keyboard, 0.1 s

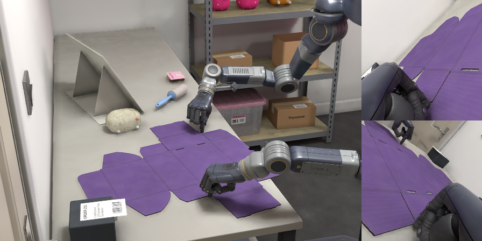R 51 780 1628, -13 93 -35, -31 -38 -87, 0, tips 21 44 80, 18 45 123, 6 43 74, -10 40 66, -23 39 59. L 61 781 1204, -36 93 10, 90 37 -23, 0, tips 21 -44 80, 18 -46 124, 6 -43 75, -10 -40 66, -22 -39 60. Base. Camera 792, -1 41 91, 100 3 0

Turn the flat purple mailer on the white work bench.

R> d7 s5 index 0 -1 0 L> a13 s4 index 0 -1 0
